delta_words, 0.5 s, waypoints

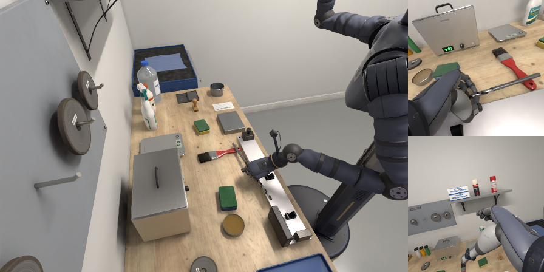R 355 87 982, -47 52 -71, -87 -39 29, 96, tips 15 -12 123, 21 106 124, 4 106 125, -13 107 122, -28 104 102. L 183 764 578, -14 91 39, 94 0 34, 0, tips 18 -35 106, 19 -55 108, 7 -45 63, -10 -42 56, -22 -42 51. Camera 792, -2 69 73, 100 3 0

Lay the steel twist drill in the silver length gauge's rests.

R right 1 L right 30 up 23 near 14 tipaway 3 cw 1 tipleft 1t502487494i503512493m500500500r500500500l501501500
